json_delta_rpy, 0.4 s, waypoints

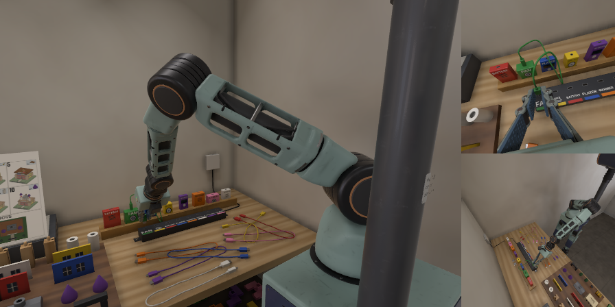R 698 173 92, 69 -4 -72, -5 -100 1, 16. Camera -192 448 518, 78 -58 -22, -59 -80 0

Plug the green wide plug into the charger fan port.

{"arm": {"position": {"x": 5.3, "y": -1.0, "z": -11.5}, "rotation": {"roll": -0.1, "pitch": -1.6, "yaw": -1.3}, "grip": 0.00}}
